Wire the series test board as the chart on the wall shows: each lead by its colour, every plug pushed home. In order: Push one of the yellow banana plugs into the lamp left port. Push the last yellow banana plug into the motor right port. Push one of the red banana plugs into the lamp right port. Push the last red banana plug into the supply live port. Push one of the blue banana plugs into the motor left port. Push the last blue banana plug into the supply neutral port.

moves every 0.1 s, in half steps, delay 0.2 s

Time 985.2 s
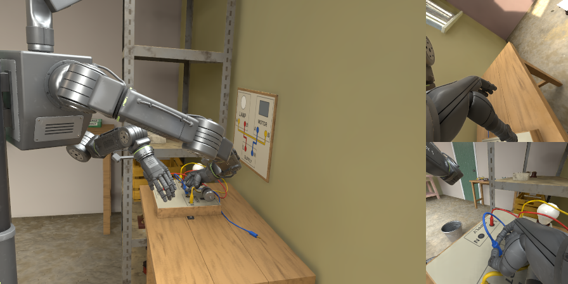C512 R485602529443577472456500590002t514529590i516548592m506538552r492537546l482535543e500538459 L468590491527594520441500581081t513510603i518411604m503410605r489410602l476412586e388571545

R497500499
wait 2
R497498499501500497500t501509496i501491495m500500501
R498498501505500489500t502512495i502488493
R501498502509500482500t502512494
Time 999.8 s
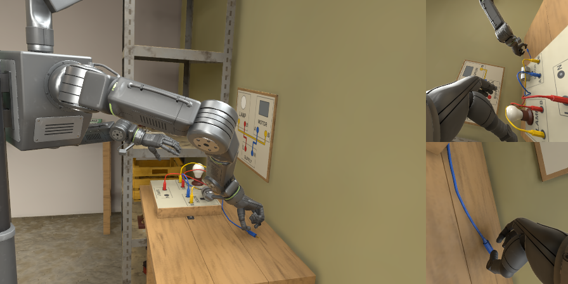C512 R543613483529589464578500562009t514524590i515555592m505537562r492534555l482533550e506525426 L466577554562570536424542550081t513510603i518411604m503410605r489410602l476412586e349565564

R496514501
hold
hold
Ri500499500
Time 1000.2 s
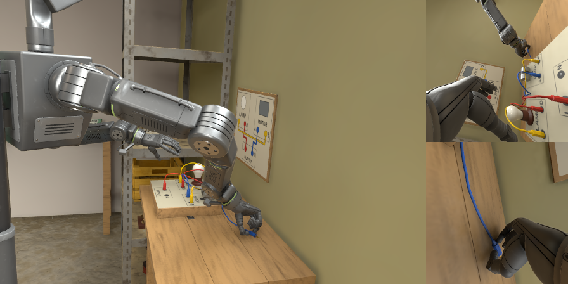C512 R543617483531587461578500562009t514524590i515555592m505537562r492534555l482533550e506528430 L466577554562570536424542551081t513510603i518411604m503410605r489410602l476412586e349565564

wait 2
Rt500504500i501495500
hold
Rt500504500
Ri500495500
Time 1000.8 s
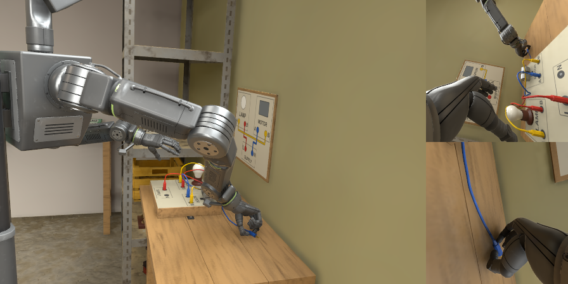C512 R543617483531586460578500562007t514526590i515553591m505537562r492534555l482533550e506528430 L466577554562570536424542550081t513510603i518411604m503410605r489410602l476412586e349565564

hold
Rt500500499i500497499
Rt501510494i502490494m500500498r500500498l501500498
Rt503518488i504483488m500500497
